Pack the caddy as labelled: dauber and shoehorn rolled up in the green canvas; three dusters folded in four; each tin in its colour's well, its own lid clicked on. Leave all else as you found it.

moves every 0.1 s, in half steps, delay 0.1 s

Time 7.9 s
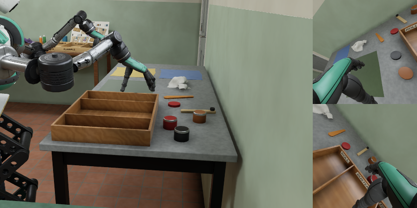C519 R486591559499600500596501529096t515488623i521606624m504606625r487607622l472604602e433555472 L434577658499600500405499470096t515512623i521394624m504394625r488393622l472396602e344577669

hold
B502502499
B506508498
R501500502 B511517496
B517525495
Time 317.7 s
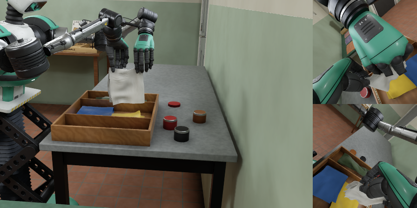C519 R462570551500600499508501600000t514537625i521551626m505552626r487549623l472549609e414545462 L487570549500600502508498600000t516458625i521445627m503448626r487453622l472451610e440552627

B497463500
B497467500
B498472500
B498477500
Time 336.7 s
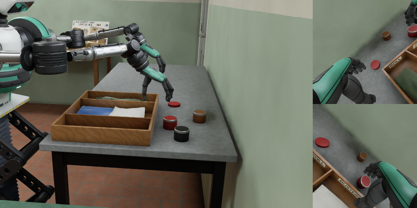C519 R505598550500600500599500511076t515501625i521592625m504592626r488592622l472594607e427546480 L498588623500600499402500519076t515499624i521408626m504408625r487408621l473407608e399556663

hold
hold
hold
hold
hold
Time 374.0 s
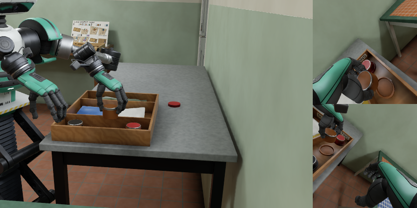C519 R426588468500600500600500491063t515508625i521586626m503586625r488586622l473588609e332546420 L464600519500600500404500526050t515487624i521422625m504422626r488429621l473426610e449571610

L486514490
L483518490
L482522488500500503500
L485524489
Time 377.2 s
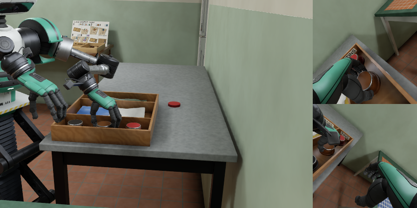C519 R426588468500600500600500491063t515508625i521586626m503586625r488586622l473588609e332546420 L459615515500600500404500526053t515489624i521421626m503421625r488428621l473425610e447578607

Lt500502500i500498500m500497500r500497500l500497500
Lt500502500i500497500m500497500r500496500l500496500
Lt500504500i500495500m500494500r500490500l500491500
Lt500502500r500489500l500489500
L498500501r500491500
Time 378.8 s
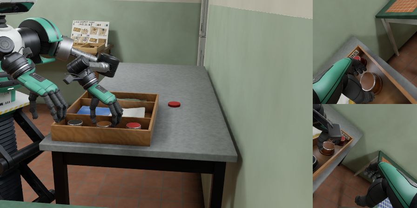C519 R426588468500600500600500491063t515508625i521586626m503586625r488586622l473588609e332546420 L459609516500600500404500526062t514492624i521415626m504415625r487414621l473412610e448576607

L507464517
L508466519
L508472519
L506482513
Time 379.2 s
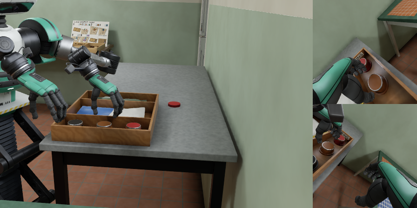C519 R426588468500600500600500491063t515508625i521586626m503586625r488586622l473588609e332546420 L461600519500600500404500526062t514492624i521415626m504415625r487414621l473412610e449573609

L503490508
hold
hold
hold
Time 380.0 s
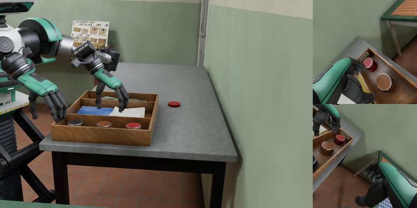C519 R426588468500600500600500491063t515508625i521586626m503586625r488586622l473588609e332546420 L465598526500600500404500527074t515498624i521409626m504409625r487408621l472406608e447571616

L545488564502506499500
L548490564
L548492564500504500500
L548492564500504500500
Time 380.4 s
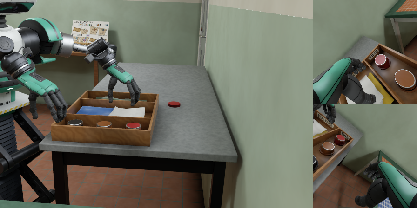C519 R426588468500600500600500491063t515508625i521586626m503586625r488586622l473588609e332546420 L476597539500600500405500530076t515499624i521408626m504408625r487407621l472406608e442566631

L545494564500504500500
L545496564500504500500
L546496565500504500500
L548496564500504500500
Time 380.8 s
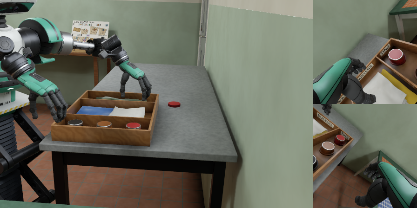C519 R426588468500600500600500491063t515508625i521586626m503586625r488586622l473588609e332546420 L487596555499600500406499534076t515499624i521408626m504408625r487407621l472406608e435562642

L547498563500504500500
L545500564500506500500
L546500565499506498500
L546500565500504497500
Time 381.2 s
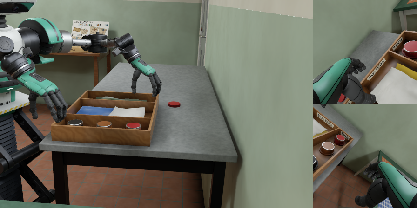C519 R426588468500600500600500491063t515508625i521586626m503586625r488586622l473588609e332546420 L496596567499600500407499537076t515499624i521408626m504408625r487407621l472406608e428557649

L545500566502504499500
L545502566500504500500
L546502565500506500500
L545504564500506500500
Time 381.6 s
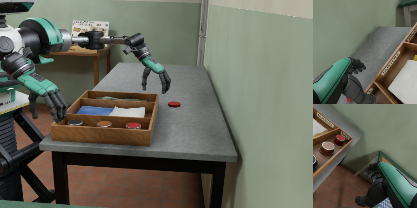C519 R426588468500600500600500491063t515508625i521586626m503586625r488586622l473588609e332546420 L505596581499600501409499541076t515499624i521408626m504408625r487407621l472406608e424555653

L545504564499504498500
L545506564499504498500
L546506565500506500500
L545508566502506499500
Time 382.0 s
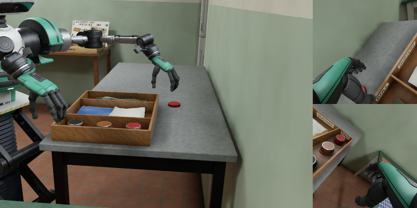C519 R426588468500600500600500491063t515508625i521586626m503586625r488586622l473588609e332546420 L516598597499600500411499545076t515499624i521408626m504408625r487407621l472406608e423554653

L545514564502506499500
L543520560500506500500
L539534556500506500500e515504490
L535546549e512508489
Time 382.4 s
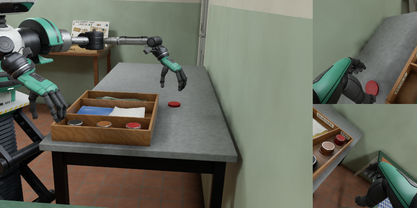C519 R426588468500600500600500491063t515508625i521586626m503586625r488586622l473588609e332547420 L524603608499600500413499549076t515499624i521408626m504408625r487407621l472406608e426556651

L525542536500502497500
L513538522
L506520508500502500500
hold
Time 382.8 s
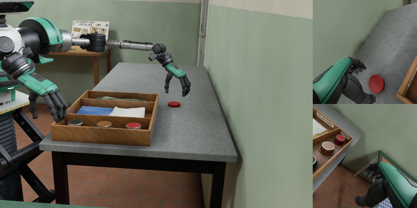C519 R426588468500600500600500491063t515508625i521586626m503586625r488586622l473588609e332546420 L528610613499600500413499550076t515499624i521408626m504408625r487407621l472406608e427558650

L500498500
hold
Lt500497500i500502500m500503500r500503500l501502501
L497504500t500495500m500501500
L495512496t500485500i499507500m500504500
L493520493499500498500t500497500i500501500m500501500
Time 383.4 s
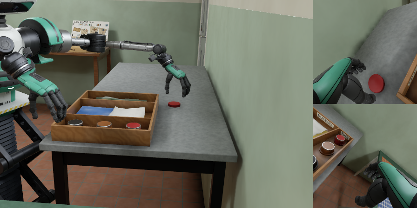C519 R426588468500600500600500491063t515508625i521586626m503586625r488586622l473588609e332546420 L528611613499600501413499550071t515495624i521410626m504410625r487410621l473408608e427558650

L490526493t500503500
L493528493
L497528495
L499524498
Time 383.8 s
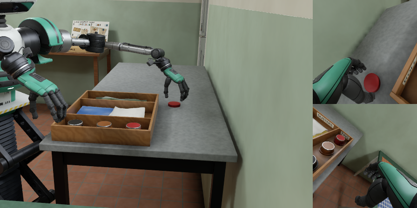C519 R426588468500600500600500491063t515508625i521586626m503586625r488586622l473588609e332546420 L526617612500600500413500550069t515495625i521411626m504411625r487410621l473408608e426559650

L500518500
hold
hold
hold
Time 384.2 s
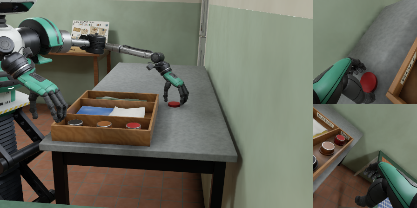C519 R426588468500600500600500491063t515508625i521586626m503586625r488586622l473588609e332546420 L526620612500600500414500550070t515496625i521411626m504411625r487410621l473408608e427559650

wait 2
L500502500
L498504501
L498506501
L500506500
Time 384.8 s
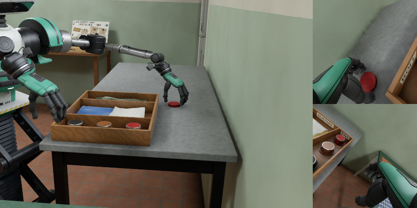C519 R426588468500600500600500491063t515508625i521586626m503586625r488586622l473588609e332546420 L526621612500600500413500550070t515496625i521411626m504411625r487410621l473408608e426560650

L500506500
L500506500
L500506500
L500506500
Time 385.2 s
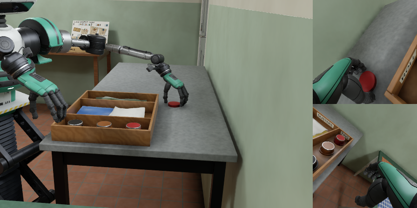C519 R426588468500600500600500491063t515508625i521586626m503586625r488586622l473588609e332546420 L526622612500600500413500550070t515496625i521411626m504411625r487410621l473408608e427560650

L500504500
L499506498
L499506498
L500500500
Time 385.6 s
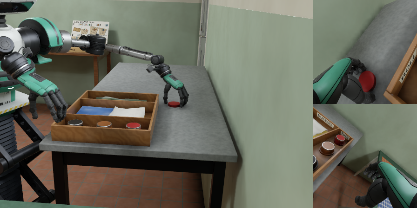C519 R426588468500600500600500491063t515508625i521586626m503586625r488586622l473588609e332546420 L526623612500600500413500550070t515496624i521411626m504411625r487410621l473408608e427560650

hold
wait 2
Lt500499500
hold
Lt500497500i500502500m500503500r500503500l500504501
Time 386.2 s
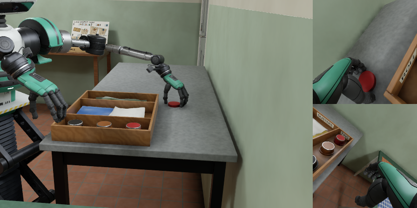C519 R426588468500600500600500491063t515508625i521586626m503586625r488586622l473588609e332546420 L526623612500600500414500550070t515496624i521411626m504411625r487410621l473408608e427560650

Lt500492500i500508500m500508500r500509500l500510501
Lt500488500i500511500m500512500r500512500l500513501
Lt500488500i500511500m500511500r500510500l500504500
L500500500t500496500i500505500m500505500r500505500l499503500
Lt501489499i500504499m500501499r500502500l500502500
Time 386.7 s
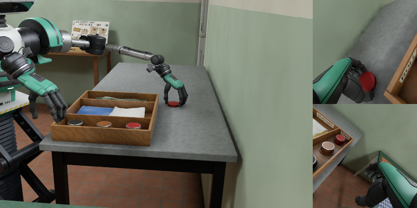C519 R426588468500600500600500491063t515508625i521586626m503586625r488586622l473588609e332546420 L526622612500600500413500550055t515490625i521420626m504420626r487422621l473419610e427560650

Lt501476497i499510499m500504499
Lt502465493i499516497m500507498
Lt502468493m500509498
Lt502467492i499521496m500513497r500503500l500503500
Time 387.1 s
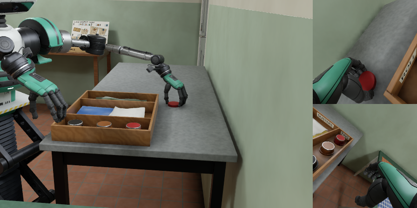C519 R426588468500600500600500491063t515508625i521586626m503586625r488586622l473588609e332546420 L526622612500600500414500550053t515487624i521419625m504419625r487423621l473422610e427560650

hold
Lr500503500
hold
hold
Lm501514497r500504499
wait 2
L497484500
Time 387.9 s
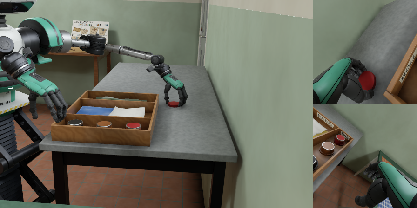C519 R426588468500600500600500491063t515508625i521586626m503586625r488586622l473588609e332546420 L526623612500600500413500550052t515486624i521419625m503419625r487428621l473425610e427560650

L497466500
L499444498t501468493m502513498
L495430493
L488428479500496500500t501469493i499520497
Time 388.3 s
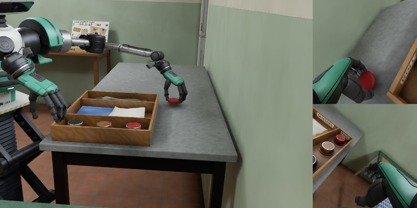C519 R426588468500600500600500491063t515508625i521586626m503586625r488586622l473588609e332546420 L526614611500600500413500550052t515487625i521420625m504419626r487428621l473425610e426558651

L481436467500494500500t501470493i499519497m501512497r500501500
L473456451500492500500t501471494r500500501
L471472438500490500500t501472494i499518497
L470482433500490500500r500499500
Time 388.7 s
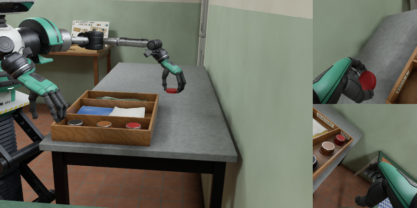C519 R426588468500600500600500491063t515508625i521586626m503586625r488586622l473588609e332546420 L521603603501600500411501546052t515487625i521420625m504419626r487428621l473425610e424555653

L472488429500492500500t501473494r500498500
L472492429498492501500
L472492429498492501500t501472494m500511497r501502500
L471492428501494502500t501469493i499519497m500512497r501504499
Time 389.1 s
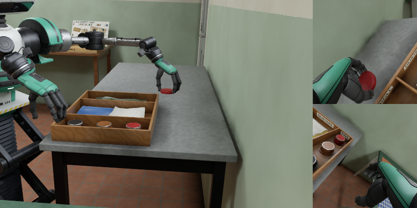C519 R426588468500600500600500491063t515508625i521586626m503586625r488586622l473588609e332546420 L515600588501600500408501539052t515487624i521420625m504420625r487427622l473425610e426556651

L471494428501494502500t501468493
L472496429500494500500t501467492r500501500
L472498429500492500500e524512475
L472498429500492500500
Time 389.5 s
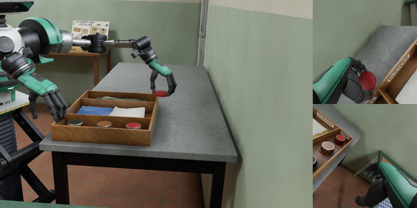C519 R426588468500600500600500491063t515508625i521586626m503586625r488586622l473588609e332546420 L509599573501600500406501535052t515487624i521420625m504420625r488428621l473425610e432560646

L471498428498494501500
L471500428498494501500t502468493
L472500429500492500500
L472500429500490500500
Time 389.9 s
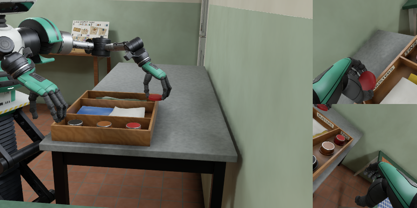C519 R426588468500600500600500491063t515508625i521586626m503586625r488586622l473588609e332546420 L503598557501600500404501529052t515487624i521420625m504420625r488428622l473425610e438564638

L472502429500492500500t502470493
L470504430501492502500
L470506430501492502500e528512443
L472504429500490500500
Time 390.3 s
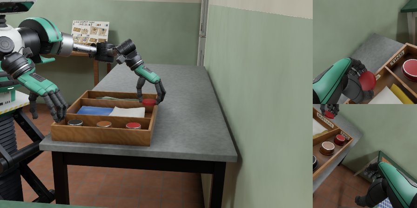C519 R426588468500600500600500491063t515508625i521586626m503586625r488586622l473588609e332546420 L497599542500600500403500523052t515487624i521420625m504420625r488428622l473425610e444568626

L472506429500490500500t502471494i499518497
L471508428500492500500
L473510431500492500500
L478508445500492500500
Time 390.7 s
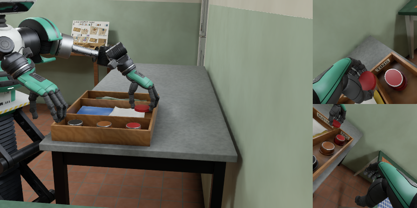C519 R426588468500600500600500491063t515508625i521586626m503586625r488586622l473588609e332546420 L491600527500600500401500516052t515487624i521420625m504420625r488428622l473425610e449571612

L482506461
L491502480
hold
hold
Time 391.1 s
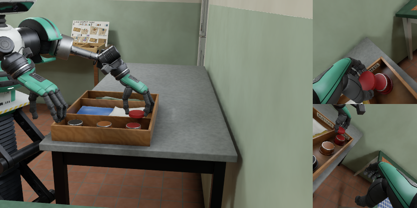C519 R426588468500600500600500491063t515508625i521586626m503586625r488586622l473588609e332546420 L488602520501600500401501513052t515487624i521420625m504420625r488428622l473425610e449572606

L501500502500498500500
hold
hold
L498500497
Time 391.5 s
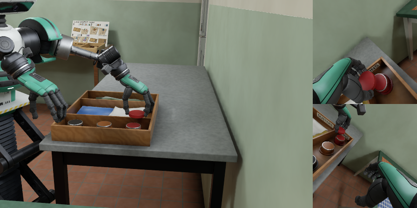C519 R426588468500600500600500491063t515508625i521586626m503586625r488586622l473588609e332546420 L488602520501600501401500513052t515487624i521420625m504420625r488428622l473425610e449572606

L496504491
L495508486
L494512485498500501500
L493514483
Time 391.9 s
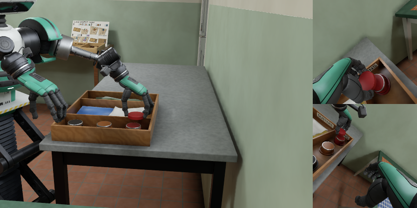C519 R426588468500600500600500491063t515508625i521586626m503586625r488586622l473588609e332546420 L487603517500600500401500513052t515487624i521420625m504420625r488428622l473425610e449573604

L492516486
L495518489e501502494
L497520492
L498516494
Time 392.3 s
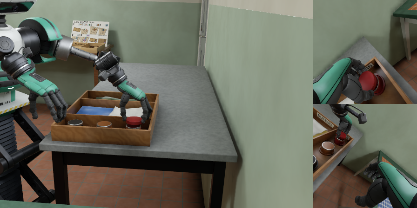C519 R426588468500600500600500491063t515508625i521586626m503586625r488586622l473588609e332546420 L486607514500600500401500513052t515487624i521420625m504420625r488428622l473425610e449574602

L499512498
hold
hold
hold
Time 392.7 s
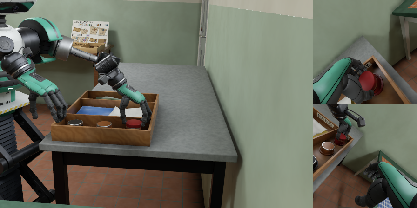C519 R426588468500600500600500491063t515508625i521586626m503586625r488586622l473588609e332546420 L486609514500600500401500513052t515487624i521420625m504420625r488428622l473425610e449575602

L500500500
L500502500
L499504498
L499506498
L500508500
L500508500
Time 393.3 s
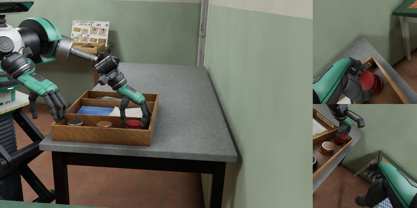C519 R426588468500600500600500491063t515508625i521586626m503586625r488586622l473588609e332546420 L486610514500600500401500513052t515487624i521420625m504420625r488428622l473425610e449575602

L500500500t501469493m502512497
L500498500
hold
hold
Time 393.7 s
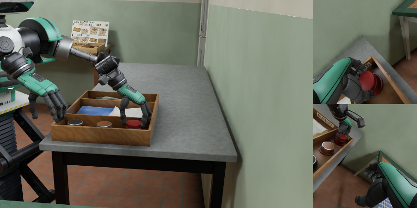C519 R426588468500600500600500491063t515508625i521586626m503586625r488586622l473588609e332546420 L486609514500600500401500513052t515487624i522420625m505419625r488428622l473425610e449575602

hold
hold
L497500500502500499500t502468493i498519497
L497500500502500496500
L496500498504500495500
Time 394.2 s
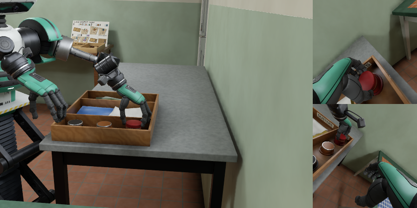C519 R426588468500600500600500491063t515508625i521586626m503586625r488586622l473588609e332546420 L486609514501600501401501513052t515487624i521420625m505419625r488428622l473425610e449575602

L499500498504500495500
L499500498
hold
hold
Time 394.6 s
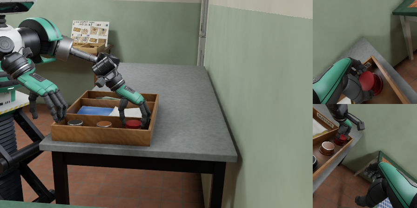C519 R426588468500600500600500491063t515508625i521586626m503586625r488586622l473588609e332546420 L485610514503600502401503513052t515487624i521420625m505419625r488428622l473425610e449575601

hold
L500504500
L501508502
L501508502
L501506502
L500508500
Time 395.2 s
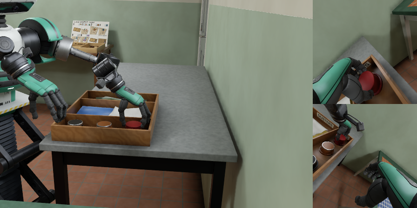C519 R426588468500600500600500491063t515508625i521586626m503586625r488586622l473588609e332546420 L485611514503600502401503513052t515487624i521420625m505419625r488428622l473425610e449576601

L500510500
L500508500
L500508500500500500500
Lt503469493m500512497
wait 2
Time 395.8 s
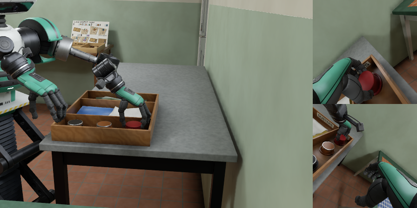C519 R426588468500600500600500491063t515508625i521586626m503586625r488586622l473588609e332546420 L485611514504600502401503513052t515487624i521420625m505420625r487428622l473425610e449576601

L500510500
L501516502
L501520502
L501522502
L501522502
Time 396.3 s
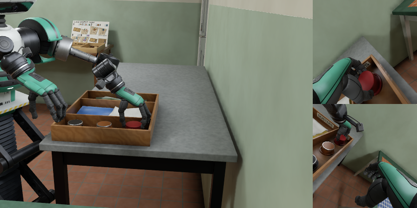C519 R425588468500600500600500491063t515508625i521586626m503586625r488586622l473588609e332546420 L486611514504600501401504513052t515487624i521420625m504420625r487428622l473425610e449576601

L501524502
hold
L500524503t503467493i500518497m500510499
L500526500
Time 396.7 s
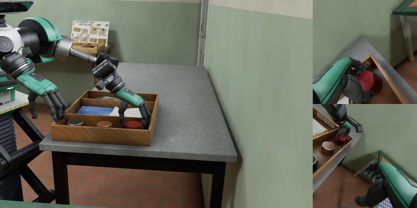C519 R425588468500600500600500491063t515508625i521586626m503586625r488586622l473588609e332546420 L486612514504600501401504513051t515487624i521421625m504421624r487428622l473425610e449577602

hold
L500524500
L501526502
Lt503468493i500517497
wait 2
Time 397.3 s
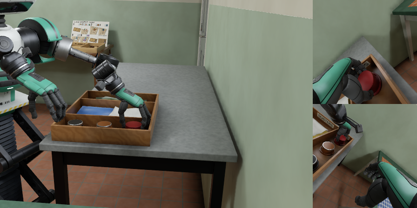C519 R425588468500600500600500491063t515508625i521586626m503586625r488586622l473588609e332546420 L486613514505600501401505513051t514487624i522421625m504421625r488428622l473425610e449577602

L502512499501500502500
L500518500
Lt503469494
hold
hold
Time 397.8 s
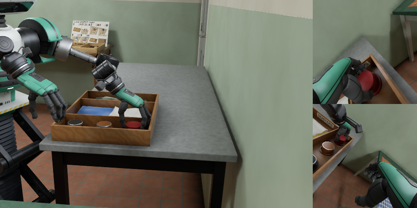C519 R425588468500600500600500491063t515508625i521586626m503586625r488586622l473588609e332546420 L486612514505600501401505512051t514487624i522421625m504421625r488428622l473425610e449577602

L500518500
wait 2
L500514500
L500510500
L500508500
L500506500
L500502500
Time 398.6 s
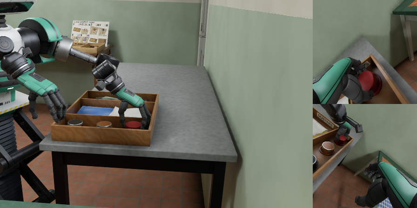C519 R426588468500600500600500491063t515508625i521586626m503586625r488586622l473588609e332546420 L486612514504600501401504513051t514488624i522421625m504421625r488428622l473425610e449577602

L500502500501500502500
L500502500
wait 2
L498498501
L497496500
